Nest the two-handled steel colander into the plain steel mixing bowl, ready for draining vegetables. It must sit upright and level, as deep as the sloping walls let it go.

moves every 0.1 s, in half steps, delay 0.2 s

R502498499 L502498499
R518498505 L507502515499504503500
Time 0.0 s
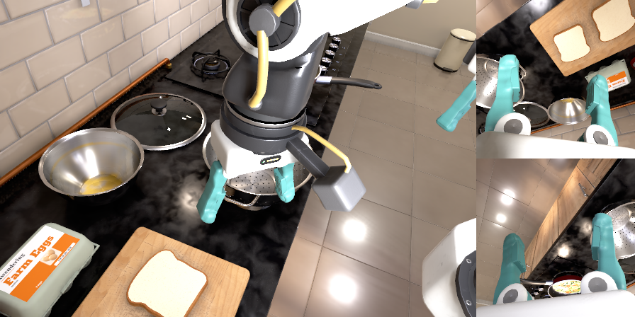C543 R587561340500600500407500463072e649471311 L509566301500600500407500463072e569471276

R542500516 L510508537501508506500
R569500526 L520516565501516513500
R588500535 L529522590499522518500
R592498535 L539526603500524520500
R590498534 L547528606501526522500
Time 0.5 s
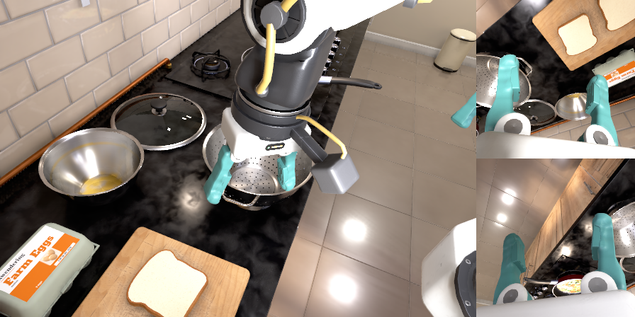C543 R596561343500600500407500463072e654471309 L511569310495600500405495470072e569471277

R574498528 L554530601501526522500
R556500523 L560532596501526522500
R534500513 L567536591502526519500
L574538587502528519500
L580540580502528519500
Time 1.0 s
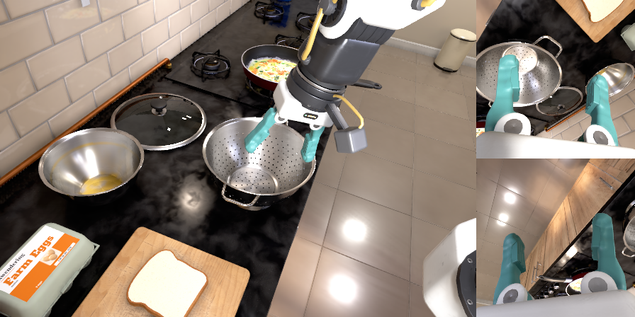C543 R614561351499600500407499463072e664472303 L523577335477597502403477491072e565472284

L585542574501528522500
L590544565501526522500
L593548557501526522500
L588556550503526521500
L580566543502526519500
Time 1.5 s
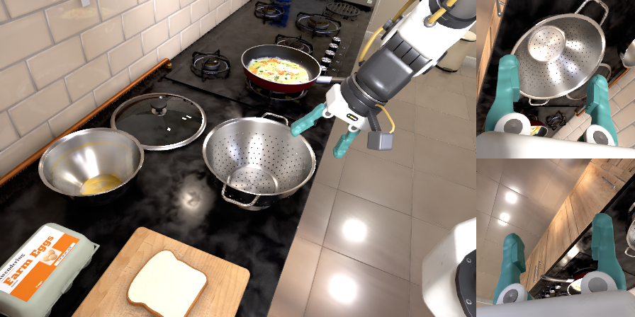C543 R615561351500600500407500463072e665472303 L544587354462592509409461513072e562476300

L557566534501524517500
L525558522501518513500
L505538511501510508500
hold
L497502499
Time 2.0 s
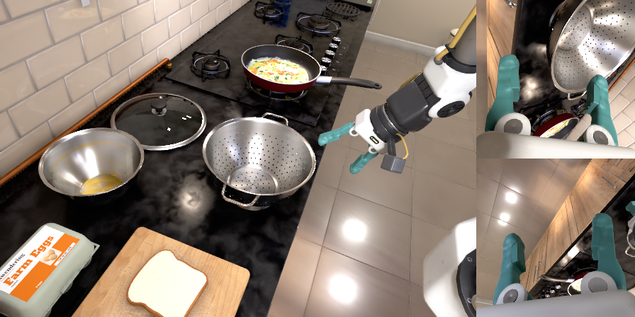C543 R615561351500600500407500463072e665472303 L557603362452586517419449529072e568487320

L498498496
hold
hold
hold
hold
L500496496
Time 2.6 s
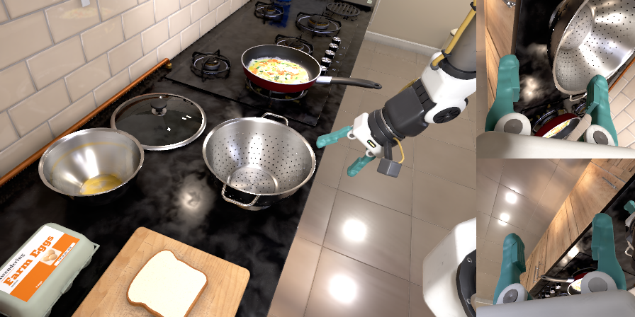C543 R615561351500600500407500463072e665472303 L557604363451585518420448529072e569489322

R501498497
hold
hold
L486522504500502500462
L473546508e484534533
L462564513
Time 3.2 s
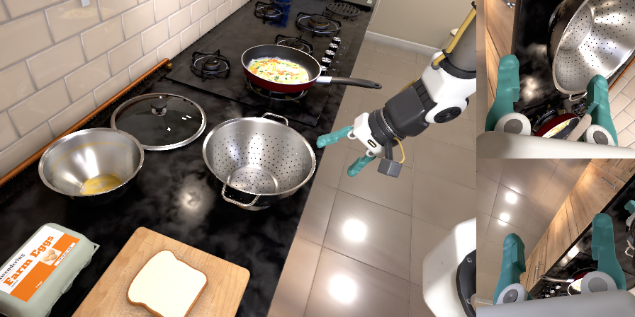C543 R615561351500600500407500463072e665472303 L557604363451585518420448529072e569489321

L460568513
L465558511
L476542506
L487520501
hold
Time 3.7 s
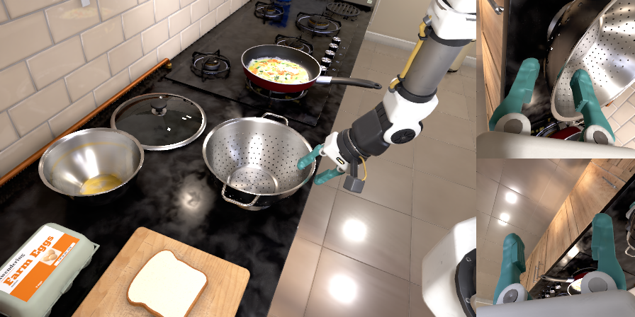C543 R615561351500600500407500463072e665472303 L548619366451585518420448530034e566500331

L501500497
L502498499500500500466
hold
hold
hold
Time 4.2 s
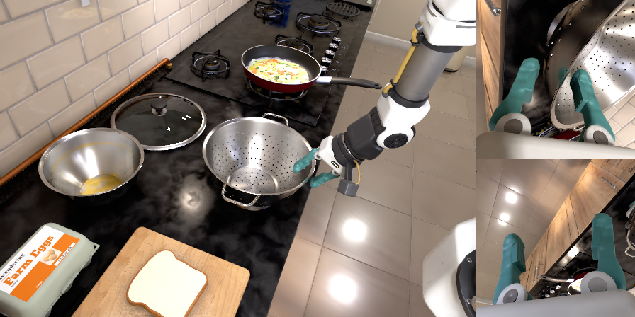C543 R615561351500600500407500463072e665472303 L547621366451585518420448530034e565502332

hold
hold
L501498497
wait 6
L501484497
L501468497
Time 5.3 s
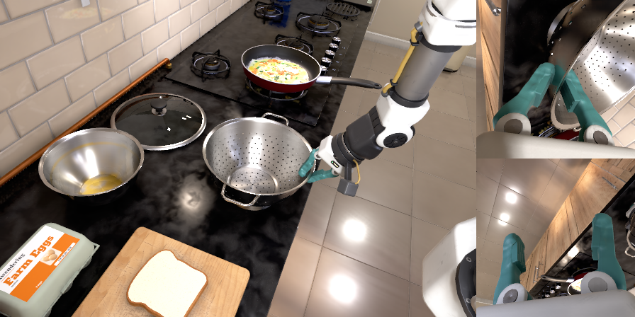C543 R615561351500600500407500463072e665472303 L547621366451586518420448530003e565502332

L497446497
L492428497
L486414498
L477412497
L468426497
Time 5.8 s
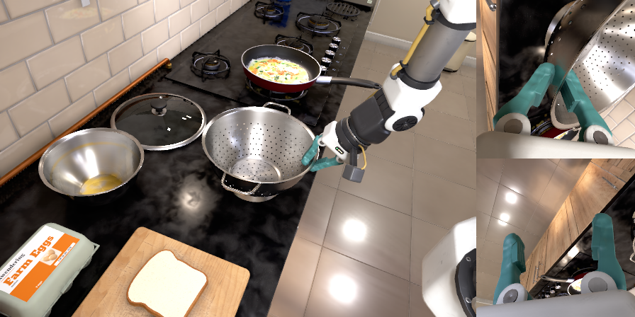C543 R615561351500600500407500463072e665472303 L547610366452586517419449530003e564495327

L465444496
L477468497
hold
L500494500
hold
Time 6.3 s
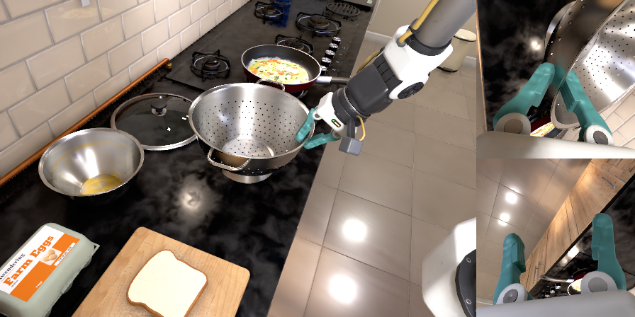C543 R615561351500600500407500463072e665472303 L540596365452586518419449530003e562485315

hold
L481484497502498504500
L457474497502494505500
L427466498502492505500
L408468500502490504500
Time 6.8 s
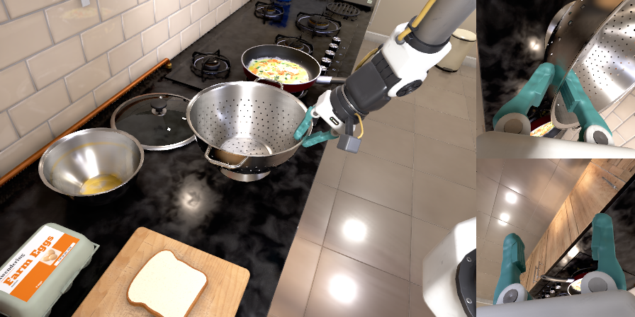C543 R615561351500600500407500463072e665472303 L538595366452586517420449530003e562485315

L393472500502490504500
L388476500502488505500
L387480498502488505500
L387484498500488504500e452518500
L387490498500488504500
